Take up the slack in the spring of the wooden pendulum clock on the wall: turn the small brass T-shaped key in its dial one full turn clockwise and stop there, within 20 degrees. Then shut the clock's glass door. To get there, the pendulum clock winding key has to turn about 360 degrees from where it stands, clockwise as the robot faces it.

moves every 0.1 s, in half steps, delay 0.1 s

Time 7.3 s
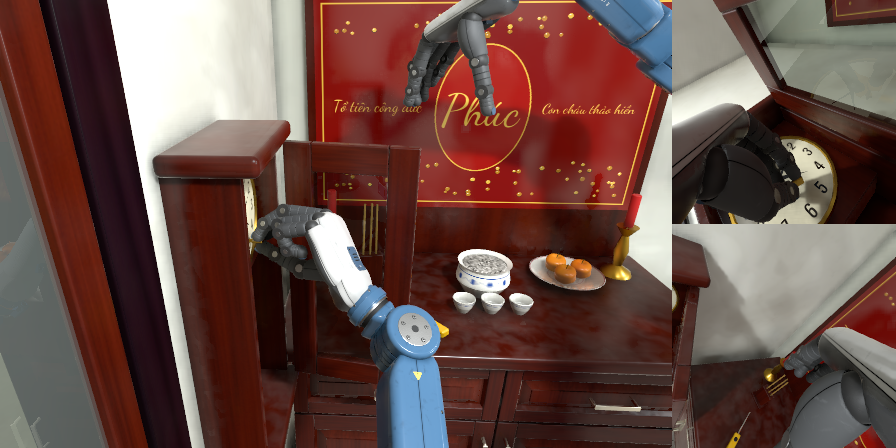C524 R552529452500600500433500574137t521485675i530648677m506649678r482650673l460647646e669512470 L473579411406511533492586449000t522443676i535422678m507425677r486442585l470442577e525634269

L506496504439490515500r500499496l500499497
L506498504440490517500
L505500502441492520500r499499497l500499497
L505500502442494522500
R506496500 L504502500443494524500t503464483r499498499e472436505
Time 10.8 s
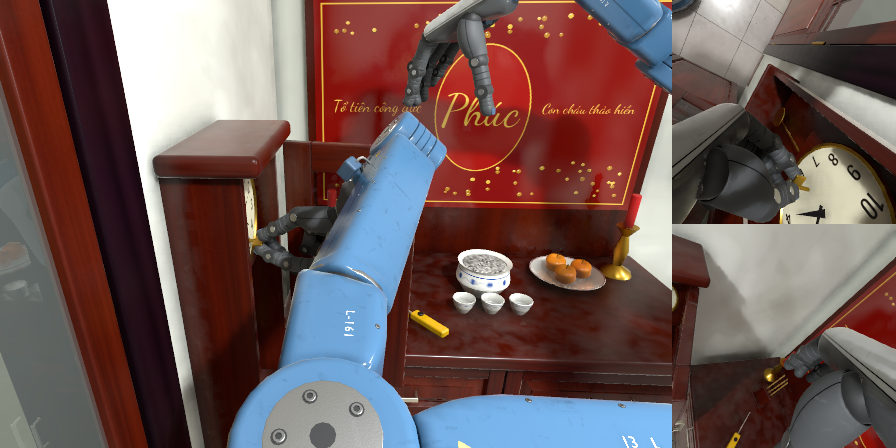C524 R552529453500600500433501574137t521485675i530648677m506649678r482650673l460647646e669511470 L474580411410519540486402517000t522442676i535423678m508428675r486439579l469441572e502566295

hold
L504496500500500500500
Li493523490m500508497
hold
L504498500
Lr501500500
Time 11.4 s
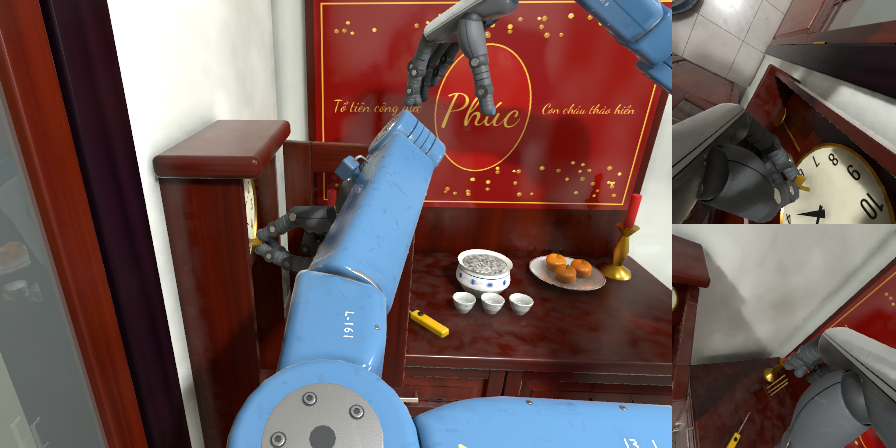C524 R552529452500600500433501574137t521485675i530648677m506649678r482650673l460647646e669511470 L474580411410520540486402517000t522442676i531423678m508428676r486439579l469441572e502566295

Lt501479492i499513495m500504498l499500500
Lt500498500i500501500m500501500
Lt500501500i500499500m500499500
hold
Lt500500499i500499499m500498500r499500500l501500500
Lt500500499m500498500
Lt499503500i499496500m500494501
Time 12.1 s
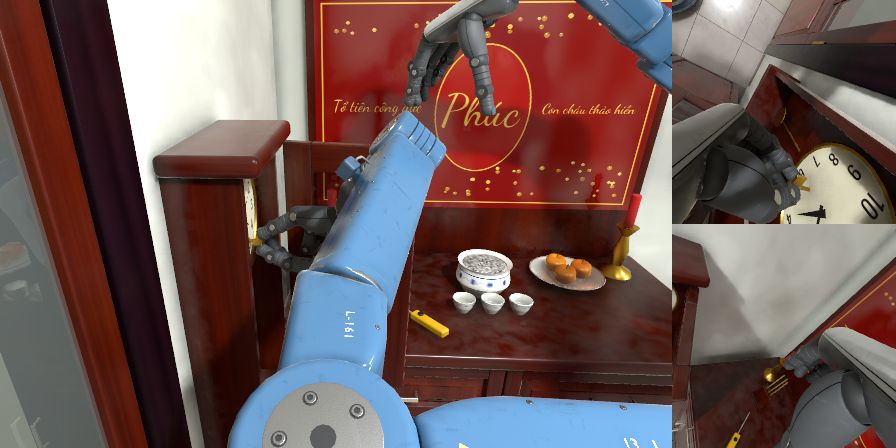C524 R552529453500600500433501574137t521485675i530648677m506649678r482650673l460647646e669511470 L474580412410519540486402517000t523445676i531421678m508427675r486439579l468441572e502566295

Lt499508500i501493500m500488502r499500504l500500504
Lt499513500i502490500m501486502r500502505l501501505
Lt499509500i502493500r500503510l502503509
Lt500504500r500501506l501502505
Lr500499505
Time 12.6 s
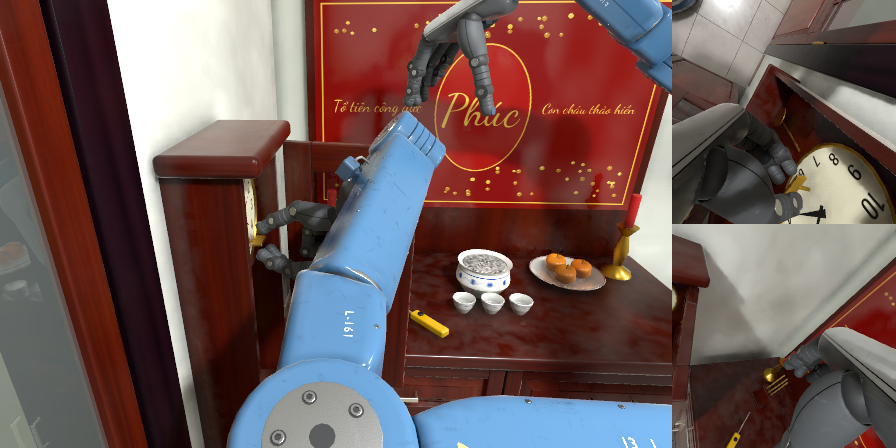C524 R552529453500600500433501574137t521485675i530648677m506649678r482650673l460647646e669511470 L474580412410519540486402517025t521457676i533411678m509411678r486442588l469443580e502566295

L506496498501498502500r500500503l500500502
L507494497502496504500
L514494496504496505500r500501502l501500502
L523496497508498503500i501500500r500501502l501500502
L531498496518498501500
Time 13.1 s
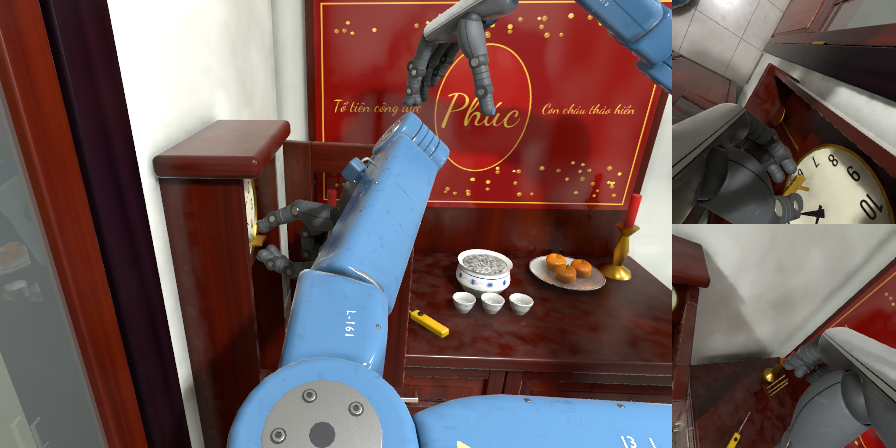C524 R552529453501600500433501574137t521485675i530648677m506649678r482650673l460647646e669511470 L475579411409516538488402514025t522457676i533410678m509411678r486442592l469444583e502566295

L533500497532498499500l501501501
L529502496549498499500
L521504498566498496500
L513506499575496497500
L506504500578494495500
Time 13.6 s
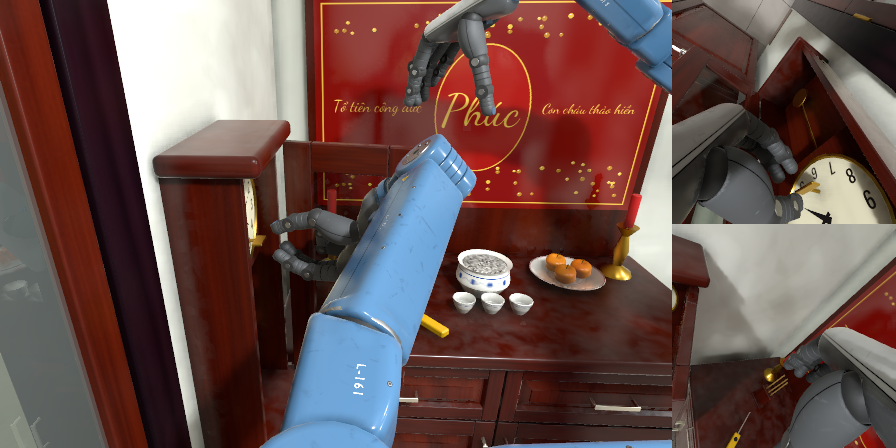C524 R552529453500600500433501574137t521485675i530648677m506649678r482650673l460647646e669511470 L481580411408502538486405471025t522457676i534410678m509411678r486443594l470444584e503576281

L505504502578494493500
L506502504577494491500
L507502506576492490500
L507500506576490485500
L508498503575490481500
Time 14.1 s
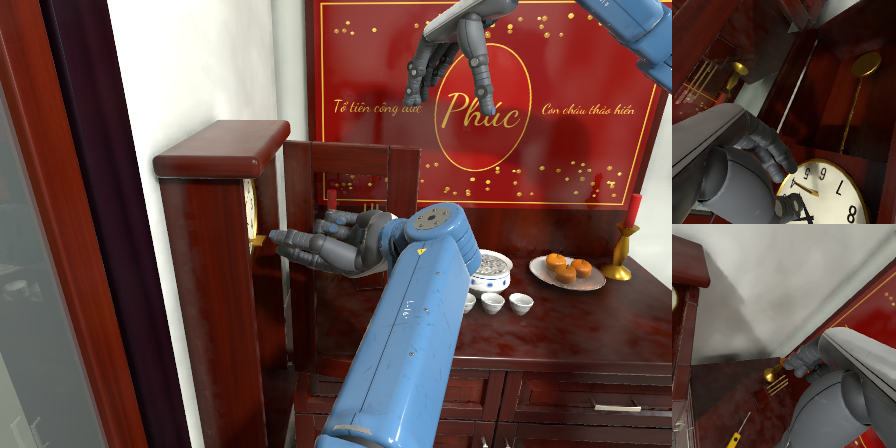C524 R552529453501600500433501574137t521485675i530648677m506649678r482650673l460647646e669512470 L481580411403489524485450415025t522457676i534410678m509411678r486443594l470444584e506591271

L507496501574492480500e516560496
L505494502572494476500
L504492500572498474500
L502494499571500472500
L501494497573504471500
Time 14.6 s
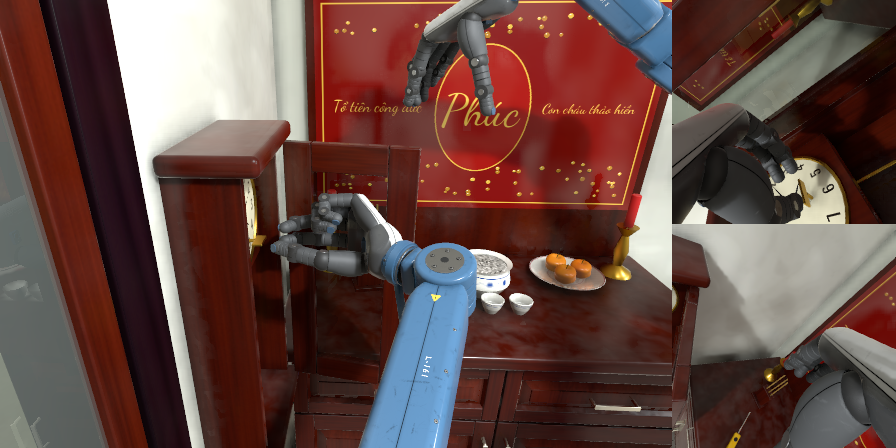C524 R552529452500600500433501574137t521485675i530648677m506649678r482650673l460647646e669512470 L482580411401503514487519403025t522457676i534410678m509411678r486443594l470444584e511607270

L503496497573508473500
L502496495572510476500e539578490
L502498495572512480500
L500500494574512486500e558602508
L500506496571510489500
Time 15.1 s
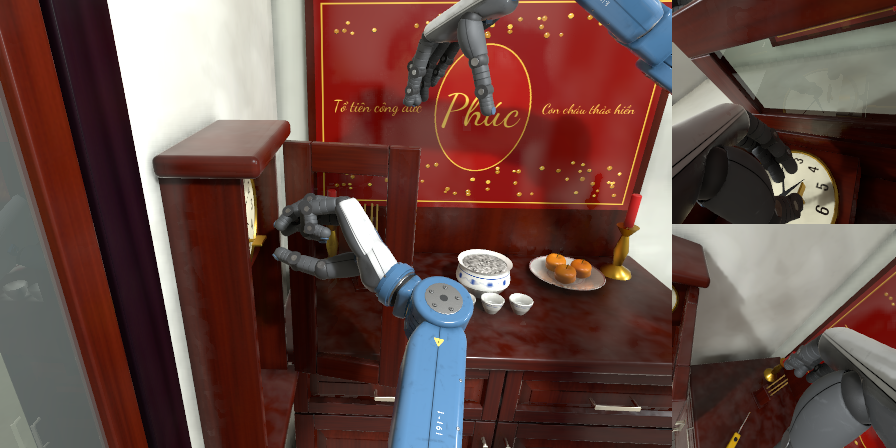C524 R552529452500600500433501574137t521485675i530648677m506649678r482650673l460647646e669512470 L482579411406515531492578438025t522457676i534410678m509411678r486443594l470444584e522629267

L501506497565506494500e567604539
L504506500553502497500
L504504500539500501500
L503502501525498502500
L503500501512498502500
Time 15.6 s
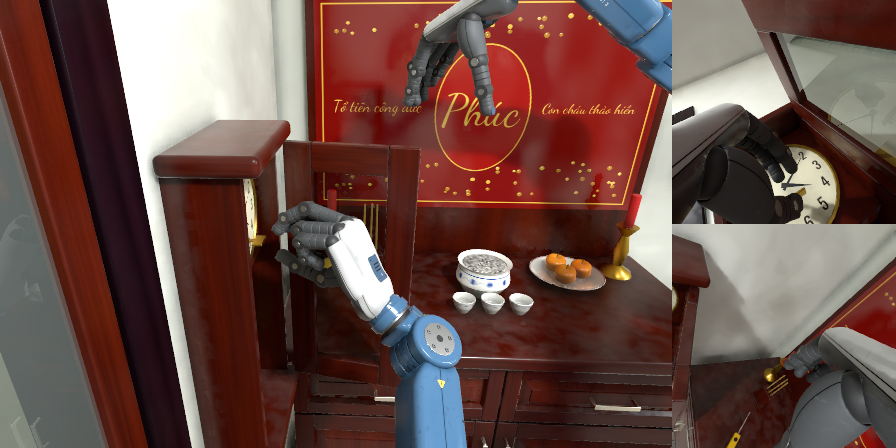C524 R552529453501600500433501574137t521485675i530648677m506649678r482650673l460647646e669512470 L482580411409502541495598483025t522457676i534410678m509411678r486443594l470444584e535648275

hold
L503496497
hold
L497496499t500498500i500504500m500503500
L483496501t500496500i500505500m500504500
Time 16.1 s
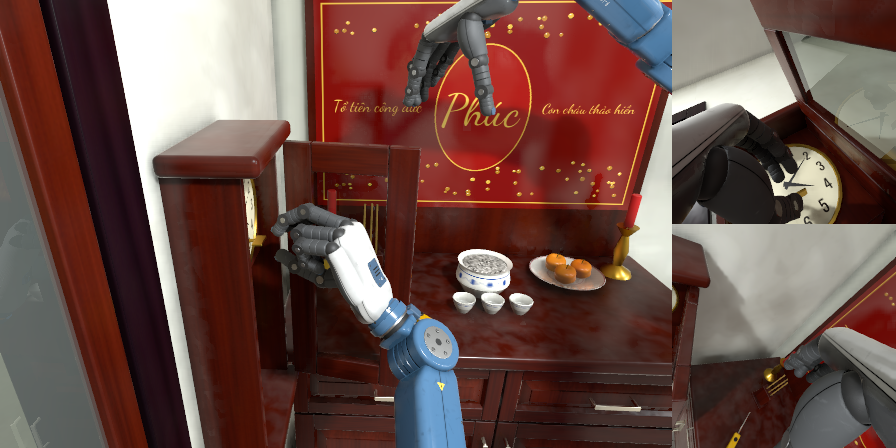C524 R552529452500600500433501574137t521485675i530648677m506649678r482650673l460647646e669511470 L481580410409501540495599486025t522457676i534411678m509411678r486443594l470444584e536648275

L472494501i500506500m500504500
L472496501t500497500i500506500m500505500
L478498500t500497501i500506500
L487496499t499497500i500506499m500505500
L493496499t499496500i499506500m500505500
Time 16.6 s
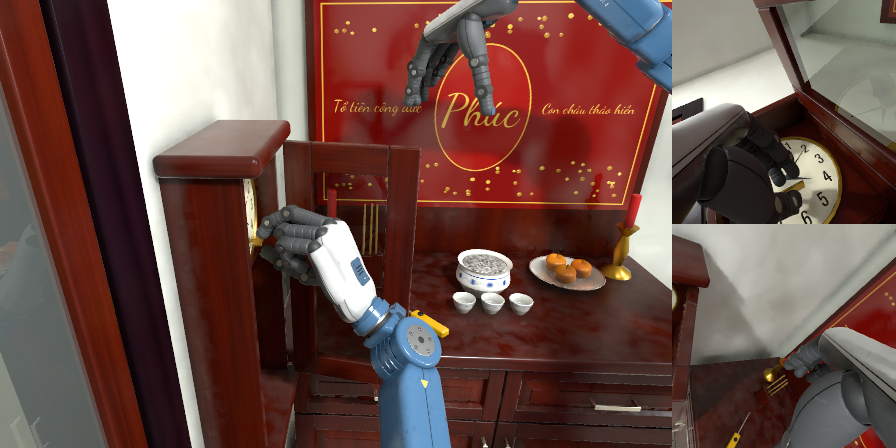C524 R552529453500600500433501574137t521485675i530648677m506649678r482650673l460647646e669511470 L474580411408501540495599486012t522452677i534420678m509418678r486443594l470444584e534647275

Lt500495500i499505500m500505500
Li499500500m500505500
Lt500495500i500499499m500505500
Lt500495498i499505498m500502499
L504496500496500500500t502481493i498514496m499507495r500500497l500500498
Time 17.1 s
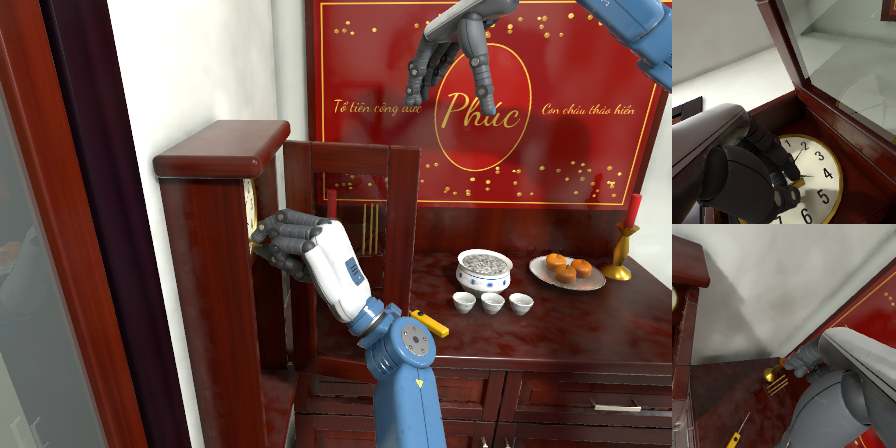C524 R552529453500600500433500574137t521485675i530648677m506649678r482650673l460647646e669511470 L473579411408501540495599486002t521447677i534422678m509425678r486443594l470444584e534647275

L504496500487498501500t504468487i496520493m498514492r500500496l501500496e482480493
L504496500475498502500t505463483i495522491m498516491r500500496
L504494500462498503500r500500496l501499496
L505494502450496504500t504463483r500500496l501499496
L505494502442492507500i493521491r500499496
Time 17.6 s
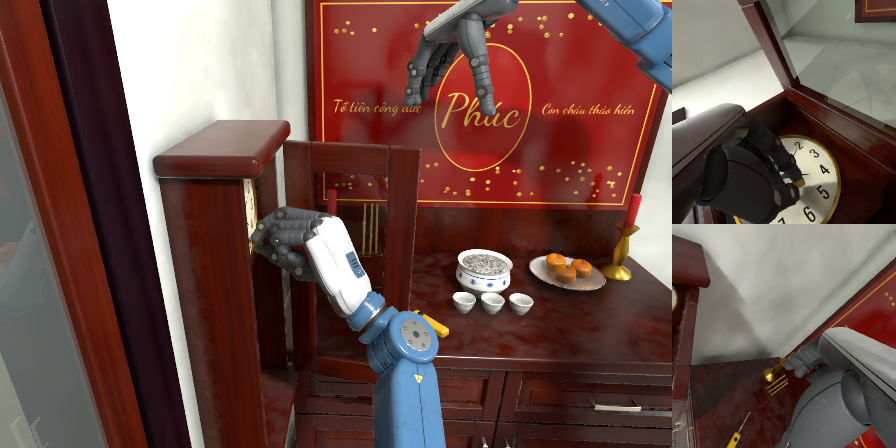C524 R552529452500600500433500574137t521485675i530648677m506649678r482650673l460647646e669512470 L473579411408507537493593465000t522444676i536425678m506427676r486443588l470444579e526635269

L506496504439490510500r500499496l500499497e445406482
L506496504438490513500
L505498502440490517500i494522490r500499496l500499497
R506498500 L505498502441490519500
L504500500441492520500m502516491r499499497l500499498
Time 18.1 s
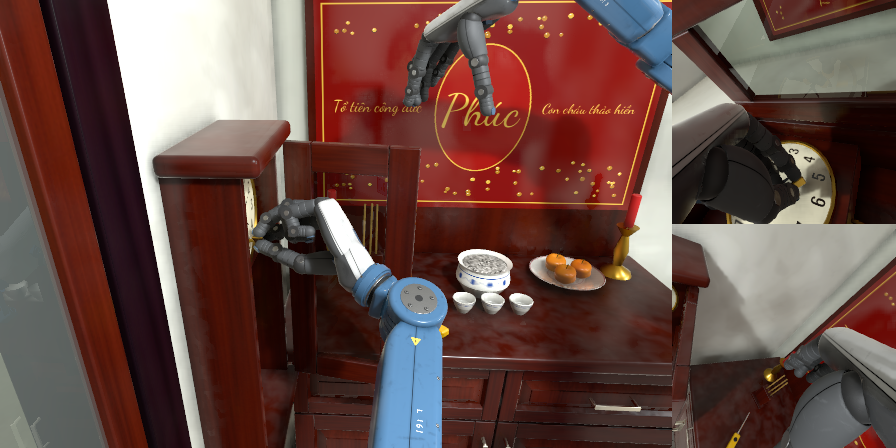C524 R552529453501600500433501574137t521485675i530648677m506649678r482650673l460647646e669511470 L473579412403511522489560421000t522444676i534424679m505426677r486442582l470442574e514614267

L504502500440494523500
L504502498441496525500t503464484m500516491r499498498l500499499
L505504496443498524500m497515492
L504502494443500524500
L503502492443502524500e484446503
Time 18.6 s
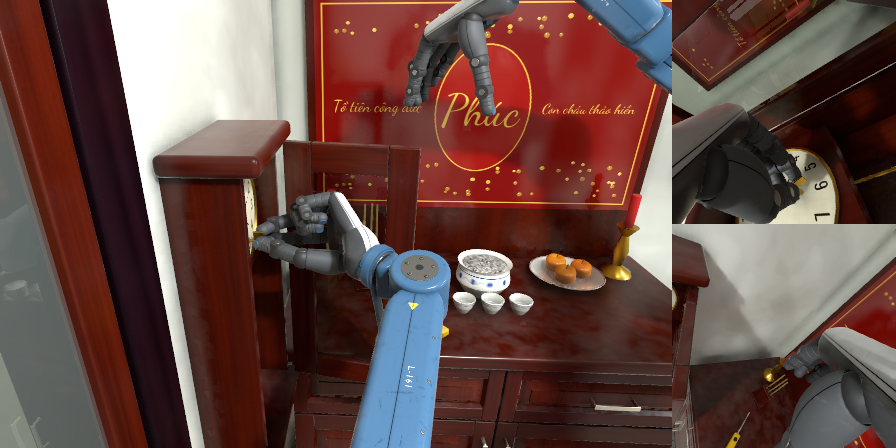C524 R552529453500600500433501574137t521485675i530648677m506649678r482650673l460647646e669511470 L474579412401498514486508401000t522444676i535424679m509425678r486440580l469441572e509600268

L502500490443504524500
L502498490442506522500t503465484m499517490r500498499
L502498488441508519500
L502496488440508517500
L501494487439508515500
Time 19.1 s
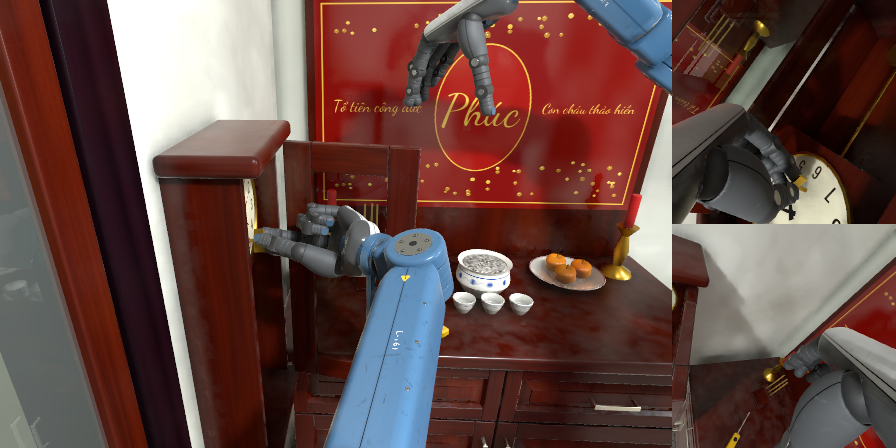C524 R552529453500600500433501574137t521485675i530648677m506649678r482650673l460647646e669511470 L474580412404487524484454413000t522443676i535424679m512425678r486439579l469441572e506587268

L501492487440508512500
L502490488439508509500
L502488488438506507500
L502488488438506507500
L502486490437504505500t505466484
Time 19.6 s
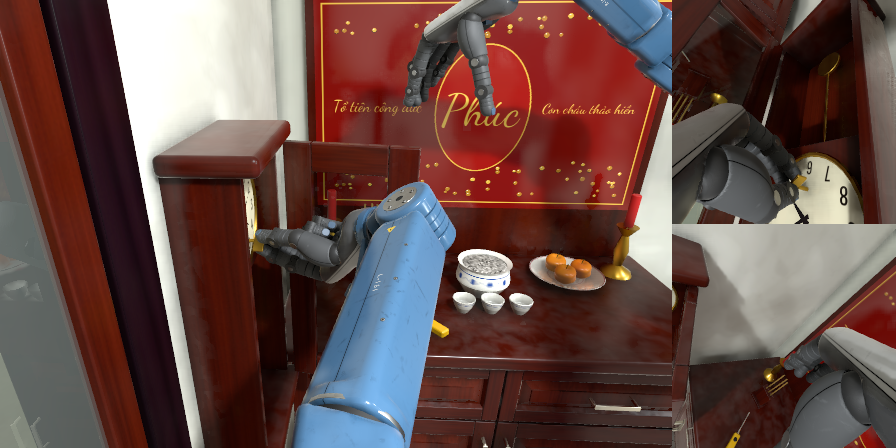C524 R552529453501600500433501574137t521485675i530648677m506649678r482650673l460647646e669511470 L474580412408493537485416448000t521443676i535424679m513425678r486439579l469441572e504578273

L502484490439502504500e491452576
L503484492441500503500
L503484492449498502500
L503484492458498503500t506466484m494518489
L503486492468498502500
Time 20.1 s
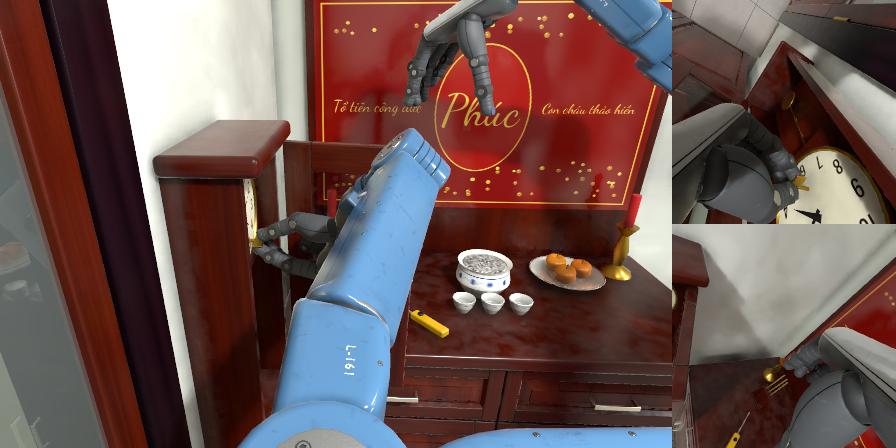C524 R552529453501600500433501574137t521485675i530648677m506649678r482650673l460647646e669511470 L473580412409513540487401504000t521443676i535425678m512425678r486439579l469441572e502565291

R504496494 L503486492481496501500
L501488493492496501500i494523489m504512493
hold
hold
L499486487t502464483i489518492
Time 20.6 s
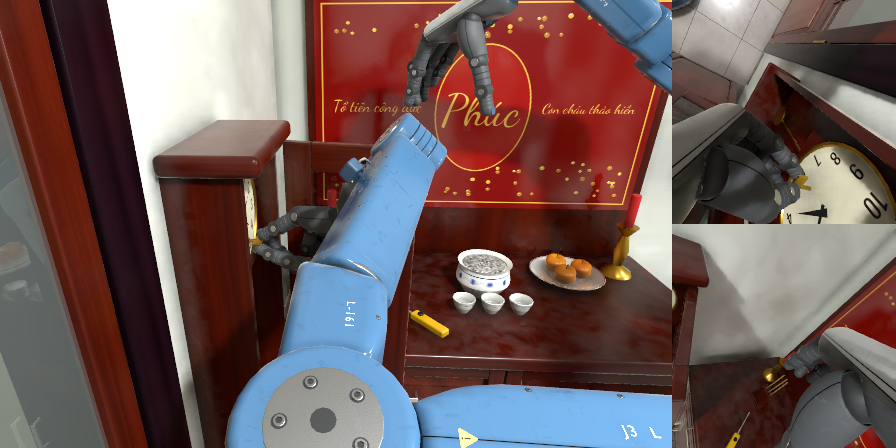C524 R552529453500600500433501574137t521485675i530648677m506649678r482650673l460647646e670511470 L474581413410518539487402516000t525444676i541426678m510428675r486439579l469441572e502564295

R504496494
L502498495500500500500
R505498496
hold
L501498497t505465484i495520492m497515493
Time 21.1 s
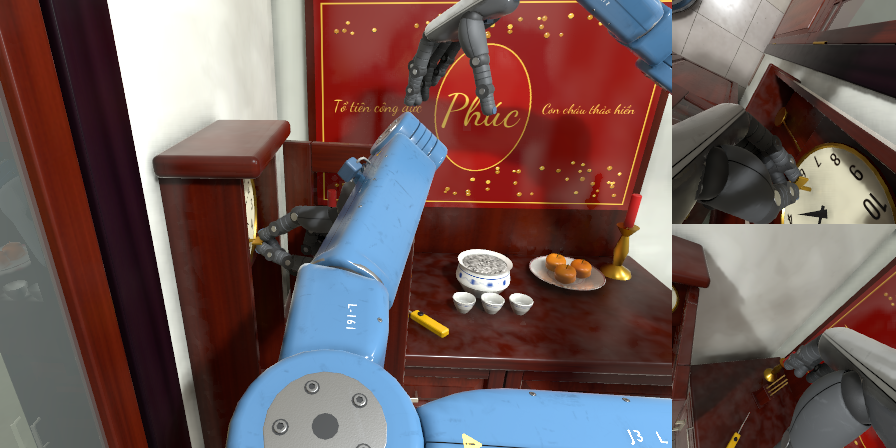C524 R552529452500600500433500574137t521485675i530648677m506649678r482650673l460647646e669511470 L474580412410519540487402517000t522443676i534425678m510427675r486439579l469441572e502564294

R503500501 L503498501500500500500
R502498499
hold
Li494518492
hold
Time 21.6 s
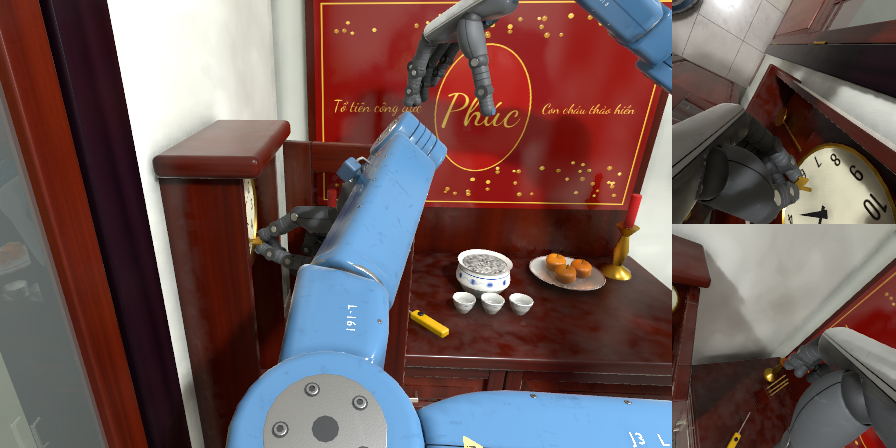C524 R552529452501600500433501574137t521485675i530648677m506649678r482650673l460647646e669511470 L474580412410520540486402517000t522444676i535426679m509428676r486439579l469441572e502564295

L504498500500500500500
hold
hold
L505498502
R504500500499500503500t500502501i500498501m500498500r500498500l500498501 Lt503476491i497512496m499510495l499500500
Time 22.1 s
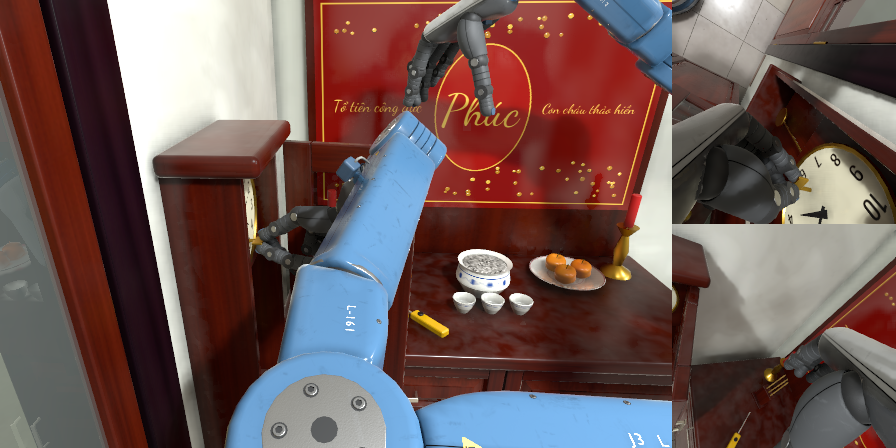C524 R552529452501600500433501574137t521485675i530648677m506649678r482650673l460647646e669511470 L474580412411520540486402517000t522444676i534426679m509428676r486439579l469441572e502564294

R503508501492496506500t500505501i500495501m500494500r500494500l500496502 Lt501494498i499503499m500502499r501500500
R499520503484494509500t500508501i500492501m500491500r500491500l500494503 L504496500t500501500i500499500m500499500
R497532503478492514500t500510501i500492500m500490500r500490500l500494503 L506492498500496504500
R492538501474492515500t500510500i500497498m500490500r500490500 L508488494500494506500i500499500m500498500r499500500l501500500
R492538501472490516500t500510500m500490500r500490500l500497502 L519490494t500501500
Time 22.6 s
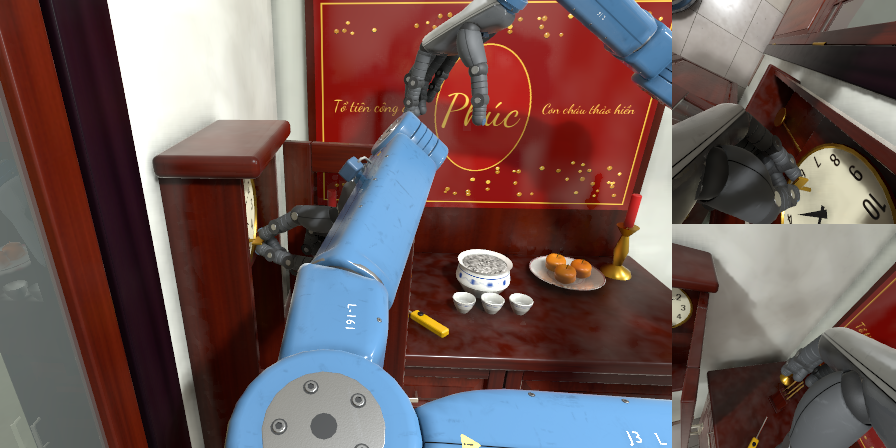C524 R549536452492599485429505570117t521497677i530634679m506636678r482637673l460639650e673521477 L475580411409518538488402517000t522445676i535422680m509426676r487439579l468441572e502563295

R493540499471490519500t500510500i500497499m500489500r500490500l501496502 L530492494501498502500t500504500i499498499m500497500
R493540499471490519500t500510500i500493500m500489500r500490500l501495502 L541492494t500507500i499492498m500492500r500500504l501501502
R493542499471490519500t500511500i500490500m500489500r500489500l501493503 L546492485499500498500t500510500i499486499m500488501r500501506l502504505
R490544502471492519500t500511500i500490500m500490500r500489500l500493503 L543490464500504494500t500511501m500487502r500503510l501502505
R487546505470492517500t500510500i500490500m500490500r500489500l500492502 L535484439502506490500t500511500i500491500m500488501r500502506l501503505
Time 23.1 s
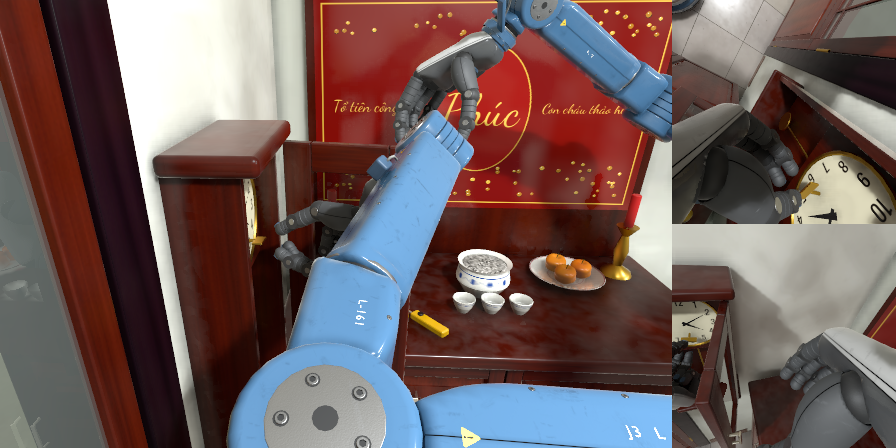C524 R545547451479589459421510561087t522514677i530624678m506619678r482619673l461631654e679541486 L484578407410519539487402517023t522456676i534410678m509413677r486441586l469444577e502563293

R484550503470490517500t500509500i500490500m500490500r500490500l500491501 L521478415503508486500t500511500i500492500m500488501l501501507
R482552503471490519500t500509500i500489500m500489500r500490500l500491500 L507476399502510484500t500511500i500490500m500489500r500500503
R482556503471492519500t500509500i500489500m500489500r500490500l500491500 L502474393501510487500t500511500i500489500m500489500l500499504
R481558506473492518500t500509500i500489500m500489500r500489500l500490500 L503474394500508489500t500509500i500491500m500491500r500500503
R479560502471492519500t500509500i500490500m500489500r500489500l500490500 L507474397501506491500t500505500r500501502
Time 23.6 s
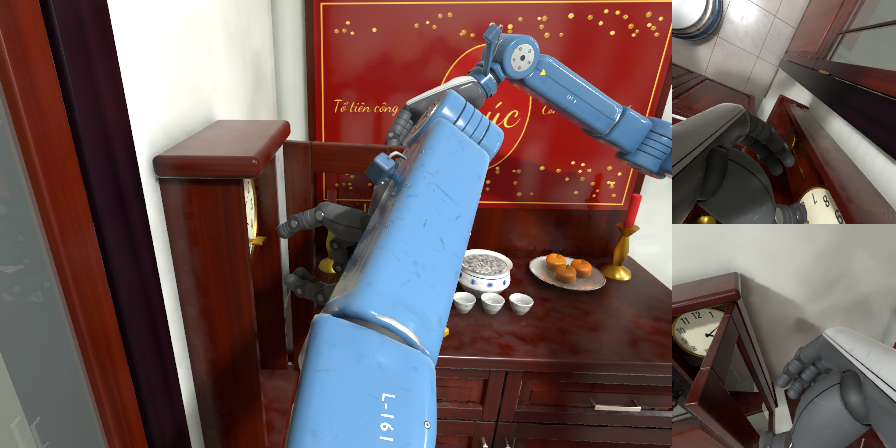C524 R539560450472572436414511551055t522528677i530607678m506601678r482602673l461614655e683564490 L487573382416528547477404516057t521473676i534395678m509395678r486442592l469444584e505562265

R481556491472492516500t500509500i500490500m500490500r500489500l500490500 L507476404501504493500
R484540468481494510500t500510500i500490500m500490500r500490500l500490500 L505478415500502494500r500501501
R488520451490498507500t500510500i500489500m500495500r500495500l500490500 L505482429500502496500
R495506452t500511500i500489500m500495500r500495500l500490500 L504486444500502496500
R500500465t500504500i500494500m500496500r500496500l500489500 L503490460
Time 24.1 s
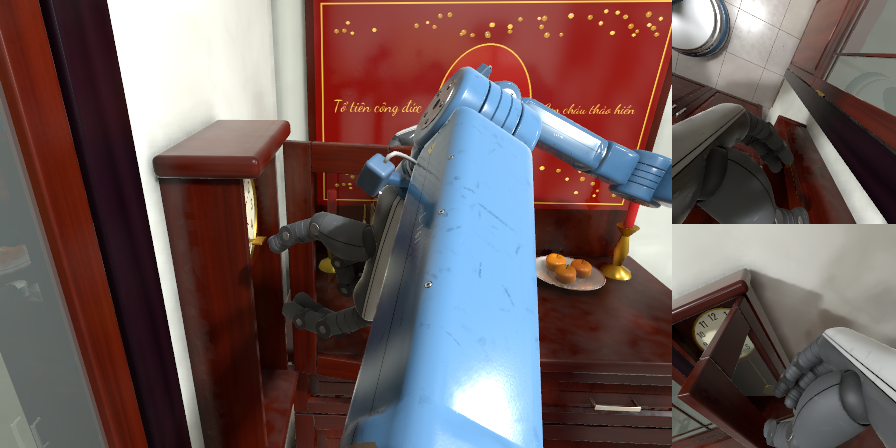C524 R534569442469559425411511545024t522544677i530589678m506588678r482589673l461598655e681578489 L489569361420532551473405517061t521475676i534393678m509393678r486443593l469444584e513562241

R504496483t500504500i500495500l500495500 L504492483
Rt500505498i500496499m500498499l500495500 L504496498
Rt500501500i500498500m500499500l500500501
R503498503t499500500m500501500l500498500
Rm500500501l500498500
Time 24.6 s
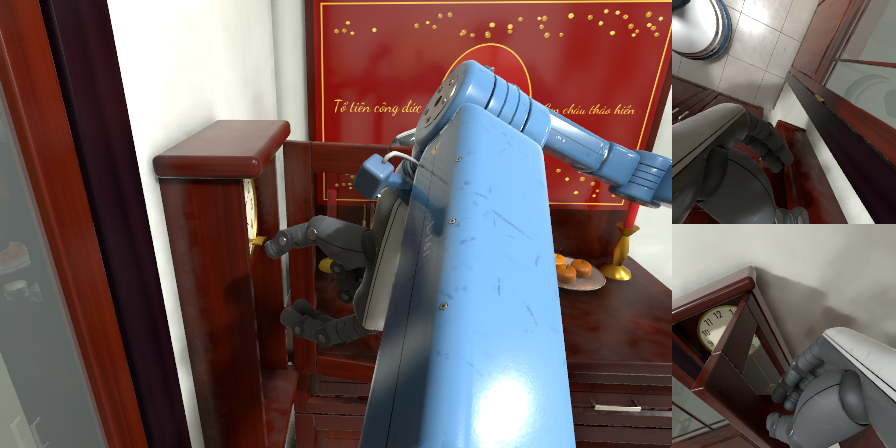C524 R534569440469559425411511545016t521548677i530584678m506585678r482586673l461591655e681577489 L488568359420532550472405517061t521475676i534393678m509393678r486443593l469444584e514562240

Rt500501500
R507496495m500499500 L504496494
R508494494 L507496495
hold
R506496500
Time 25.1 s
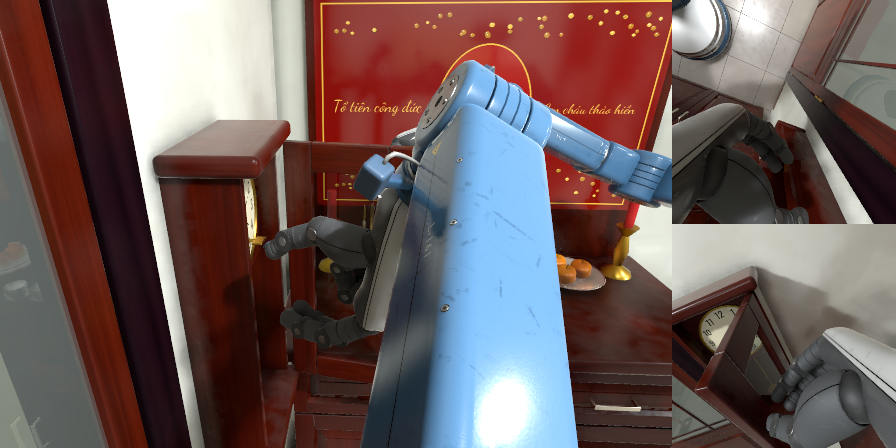C524 R534568439469559426411511545015t521549676i530585678m506584678r482586673l461589655e681577489 L489568358420532550472405517061t521475676i534393678m509393678r486443593l469444584e514562239

hold
hold
R505498487500506500500
R505498472500512500500
R505496455501516502500
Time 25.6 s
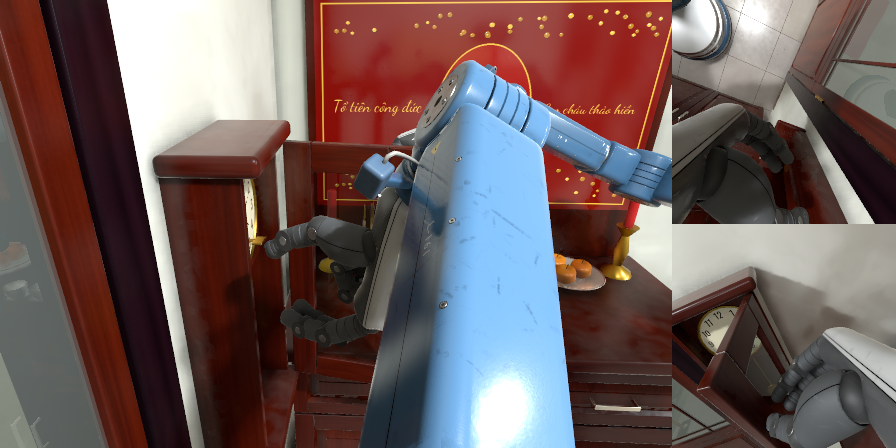C524 R534568437467559426413511548015t521549676i530585678m506584678r482586673l461589655e681577489 L488568359420532550472405517061t521475676i534393678m509393678r486443593l469444584e514562239

R501496441501518502500
R493496427500520500500
R486498417500522500500
R479498415500522500500t500499501
R472498418500520500500
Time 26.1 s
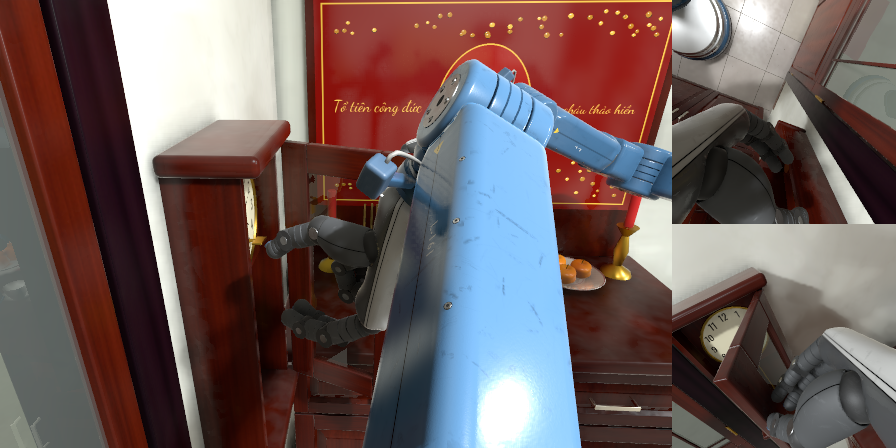C524 R530568418452559435425510565015t521549677i530585678m506584678r482586673l461589655e675571488 L489568359420532550472405517061t521475676i534393678m509393678r486443593l469444584e514562239

R467498423500520500500
R463498427500520500500
R458498431500520500500t500500499i500500499
R453498435502522499500
R446498440502522499500
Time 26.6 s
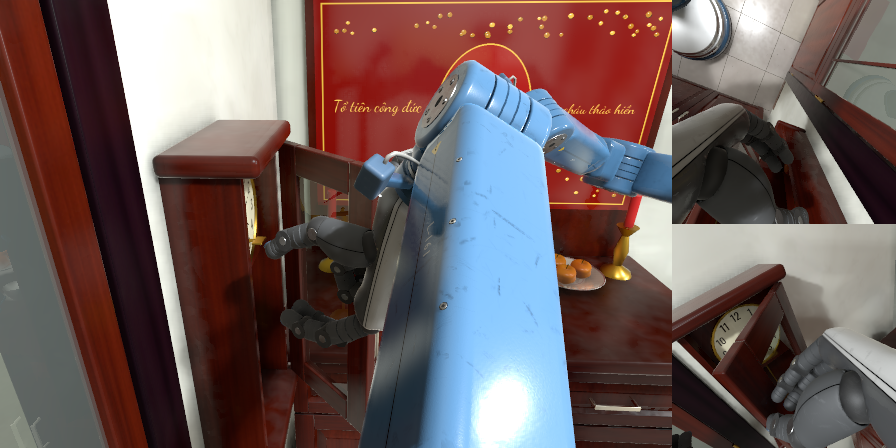C524 R518568400441559445438511578015t521548676i529584678m506584678r482585673l461589655e654566478 L489568359420532550472405517061t521475676i534393678m509393678r486443593l469444584e514562240

R441498442500522500500i501500500
R435496449500522500500
R434498456501520502500
R440498467501518502500
R449496478500518500500
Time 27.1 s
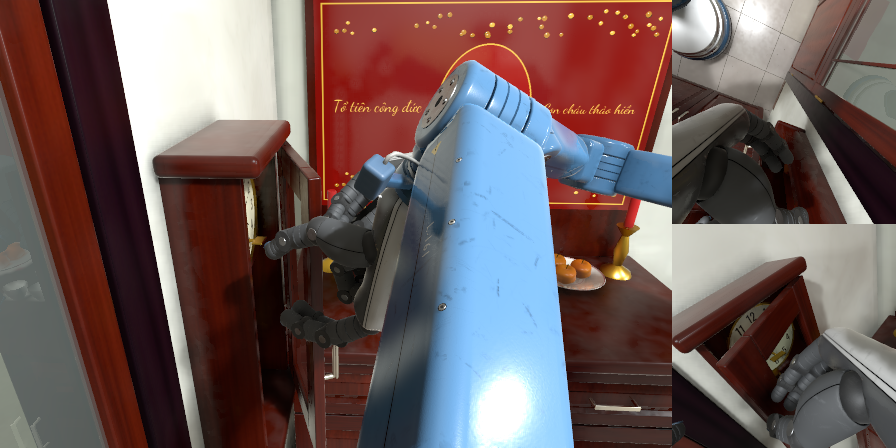C524 R499568388432559457454511588015t521548676i530584678m506584678r482585673l461589655e633561462 L488568359420532550472405517061t521475676i534393678m509393678r486443593l469444584e514562240

R460496487500514500500i500500501
R467498490501512502500e467474462
R475498493501510502500i499500500e477466471
R482494494501508502500e484466477
R487496495e484474478
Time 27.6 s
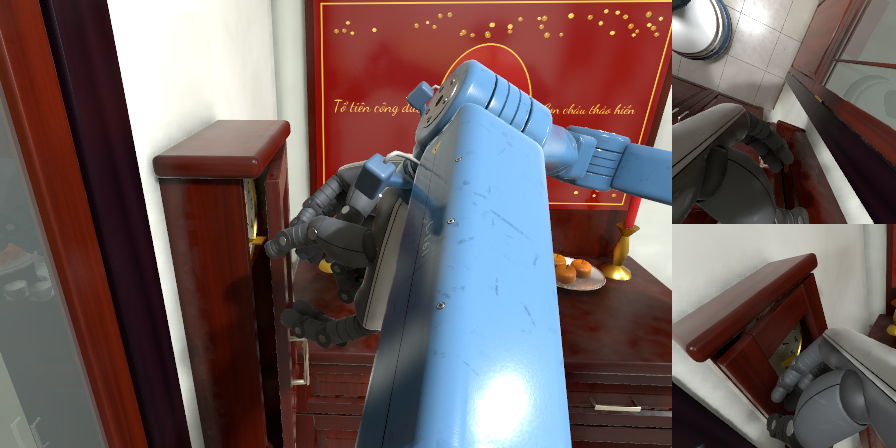C524 R489568386427558464463511592015t521548676i530584678m506584678r482585673l461589655e626554454 L489568359420532550472405517061t521475676i534393678m509393678r486443593l469444584e514562240

R490498498502504499500e487472479
R493496499e491474484
R496496500500504500500e495478487
Re493488490 Le502500499
hold
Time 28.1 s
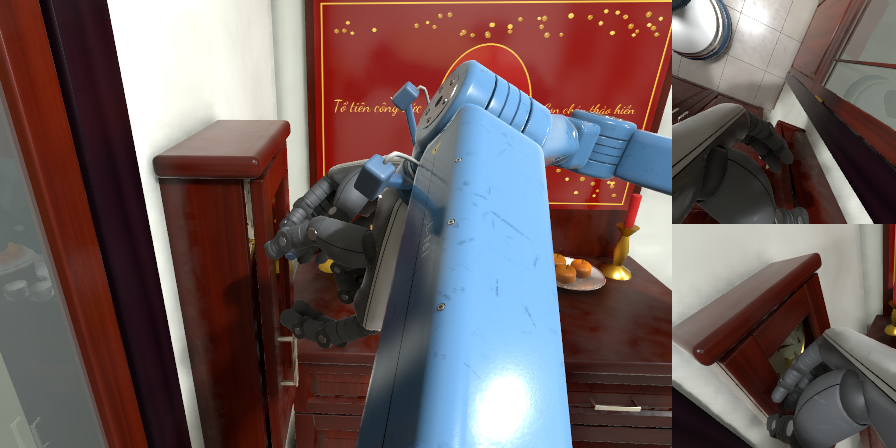C524 R486568385427559466465510593015t521548676i529584678m506584678r482585673l461589655e625547451 L488568359420532550472405517061t521475676i534393678m509393678r486443593l469444584e514562240

hold
hold
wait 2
R504500500
R503500503
hold
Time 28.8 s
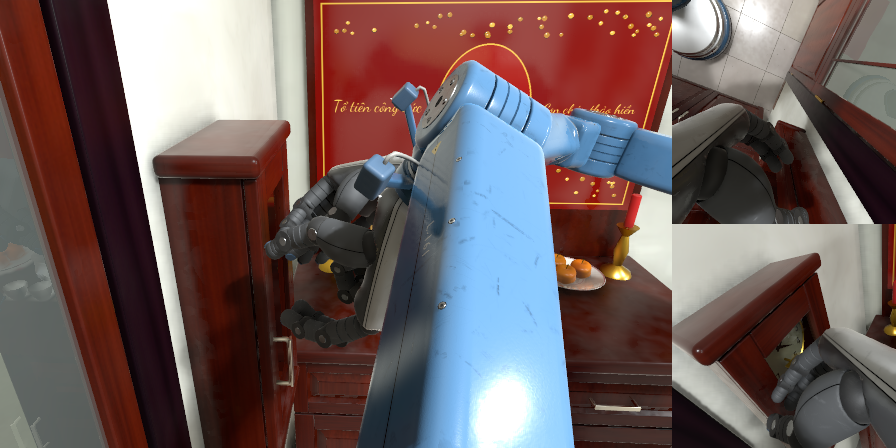C524 R487568385427559466466510593015t521548676i529584678m506584678r482585673l461589655e625547451 L489568359420532550472405517061t521475676i534393678m509393678r486443593l469444584e514561240

hold
hold
R526492504t500496500i500504500m500504500r500504500l500504500e512478508
R550488509t500493500i500508500m500508500r500507500l500507500e532458524
R578480519t500490500i500510500m500510500r500510500l500510500e547464539
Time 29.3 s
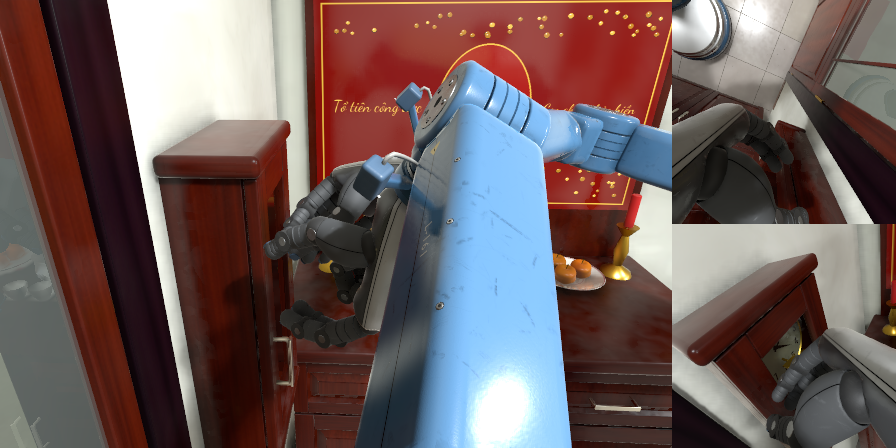C524 R491567387426558466466510593023t521545676i529588678m506589678r482589673l461592655e629542454 L488568359420532550472405517061t521475676i534393678m509393678r486443593l469444584e514561240

R593480524t500491500i500509500m500509500r500509500l500508500
R586480522
R568484517r500502500
R548490510
R533494506
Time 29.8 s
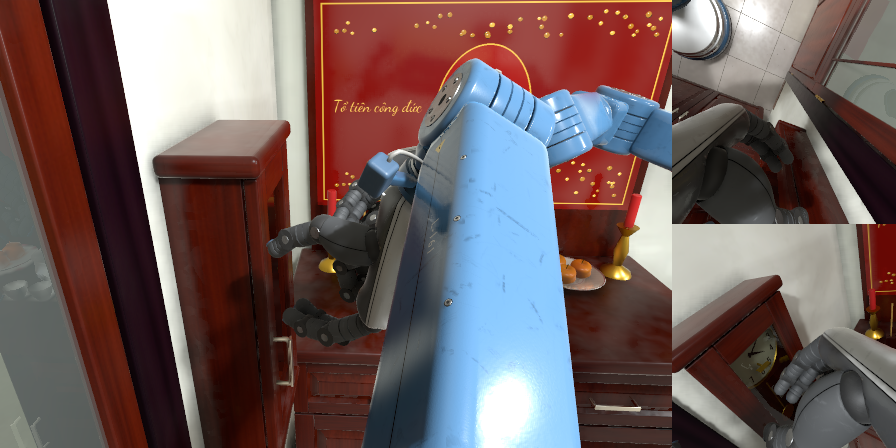C524 R510563392426558467466510593040t521536676i529597678m506597678r482598673l461600655e641539465 L489568359420532550472405517061t521475676i534393678m509393678r486443593l469444584e514561240

R518496501
hold
R504496500
hold
hold
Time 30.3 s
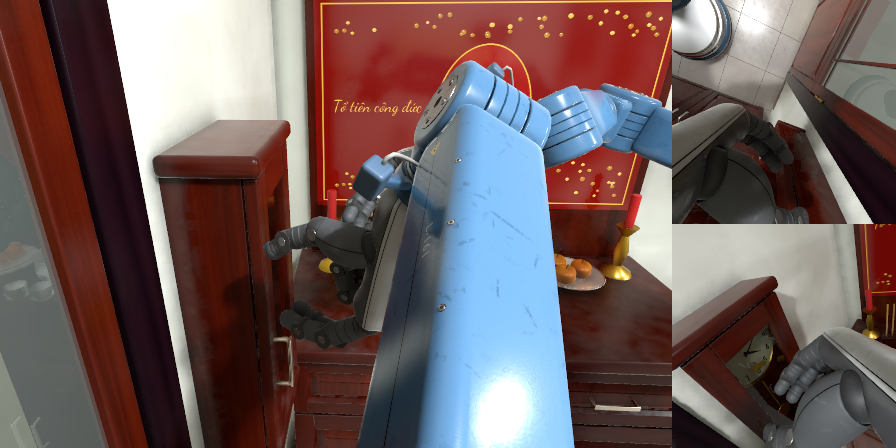C524 R512563392427559466466510593041t521536676i529597678m506597678r482598673l461600655e642538466 L488568359420532550472405517061t521475676i534393678m509393678r486443593l469444584e514561240

hold
R506496500
hold
R504496500
hold
hold
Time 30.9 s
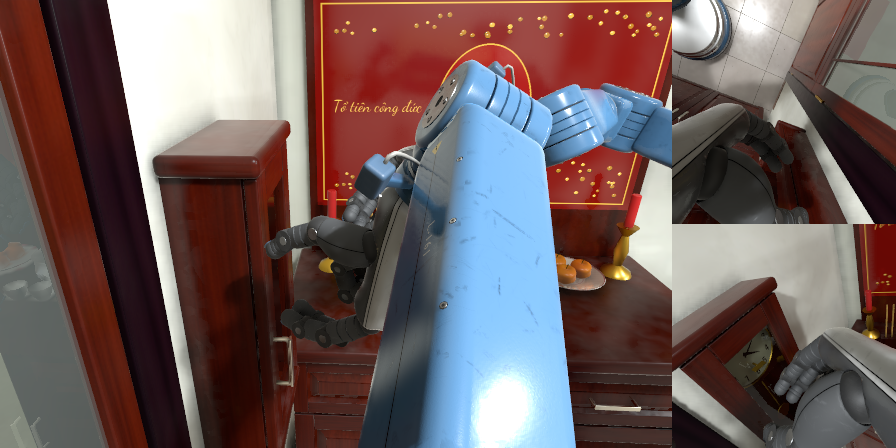C524 R512563392427559466465510593041t521536676i529597678m506597678r482598673l461600655e643538466 L489568359420532550472405517061t521475676i534393678m509393678r486443593l469444584e514561240

hold
hold
hold
hold
hold
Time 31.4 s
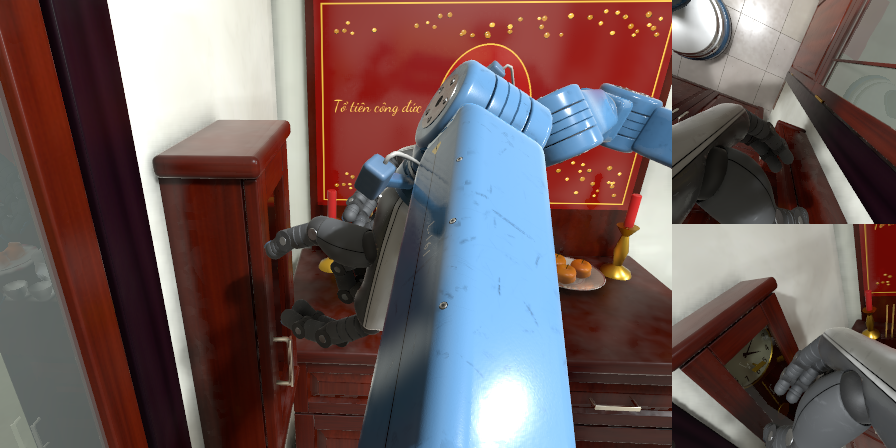C524 R512563392427559466465510593041t521536676i529597678m506597678r482598673l461600655e643538466 L489568359420532550472405517061t521475676i534393678m509393678r486443593l469444584e514561240

hold
hold
hold
hold
hold
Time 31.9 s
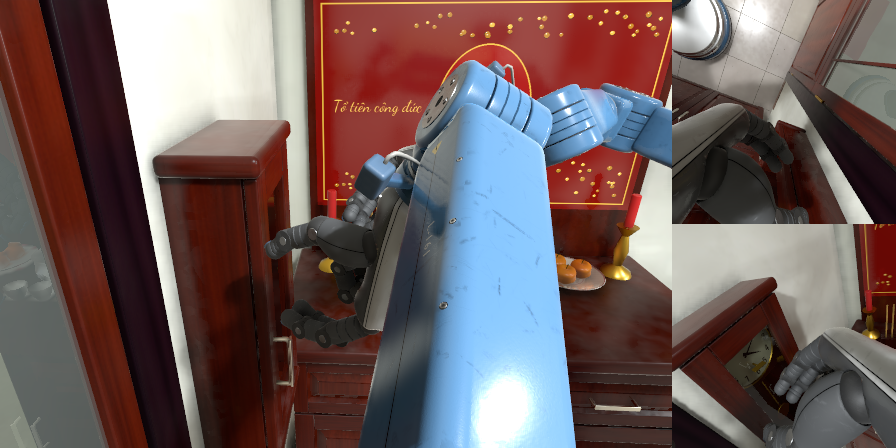C524 R512563392427559466465510593041t521536676i529597678m506597678r482598673l461600655e643538466 L489568359420532550472405517061t521475676i534393678m509393678r486443593l469444584e514561240

done
